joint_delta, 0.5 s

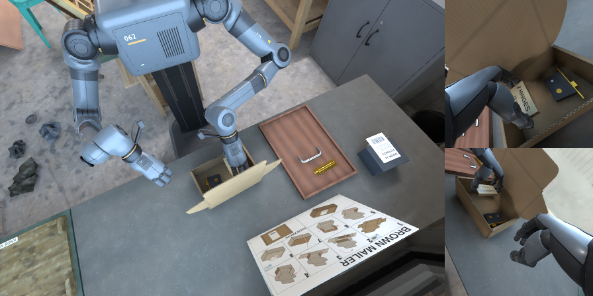R joints 13 32 -6 118 -136 85 173, 492 -124 968, 0 -1 -100, 82 57 0, 23, tips 17 27 123, 25 67 125, 6 67 125, -14 67 121. L joints 27 49 -53 122 15 -82 74, 528 132 904, 0 1 -100, -99 -13 0, 81, tips 17 4 124, 28 -93 126, 6 -93 125, -16 -88 121. Torso joints 692. Base. Camera 770 68 1690, -38 5 -92, 30 95 -7

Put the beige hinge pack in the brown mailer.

R499500500500500499499501t500500500i500500500m500500500r500500500 L472458446388425600526485t500491501i500503500m500507500r500500500 B500500500
